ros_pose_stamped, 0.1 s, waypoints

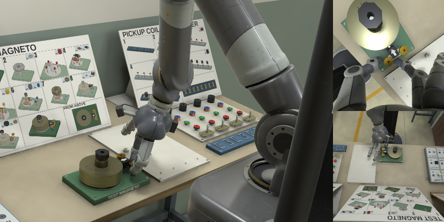R 514 -42 48, 22 14 -96, 77 -64 8, 32, tips 0 -28 176, 30 124 158, 0 27 178, -30 124 157. Camera -412 871 778, 62 -68 -40, -70 -71 11
pose: {position: {x: 0.5141, y: -0.0415, z: 0.0481}, orientation: {x: -0.895, y: -0.426, z: -0.131, w: 0.018}}
gripper: {position: 0.0318}
thumb: {thumb_x: 0.0000, thumb_y: -0.0284, thumb_z: 0.1763}
index: {index_x: 0.0303, index_y: 0.1241, index_z: 0.1576}
middle: {middle_x: 0.0000, middle_y: 0.0267, middle_z: 0.1783}
ring: {ring_x: -0.0303, ring_y: 0.1242, ring_z: 0.1575}

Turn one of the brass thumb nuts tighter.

pose: {position: {x: 0.5137, y: -0.0420, z: 0.0477}, orientation: {x: -0.876, y: -0.462, z: -0.134, w: 0.028}}
gripper: {position: 0.0302}
thumb: {thumb_x: 0.0000, thumb_y: -0.0274, thumb_z: 0.1763}
index: {index_x: 0.0303, index_y: 0.1246, index_z: 0.1570}
middle: {middle_x: 0.0000, middle_y: 0.0264, middle_z: 0.1780}
ring: {ring_x: -0.0303, ring_y: 0.1246, ring_z: 0.1570}
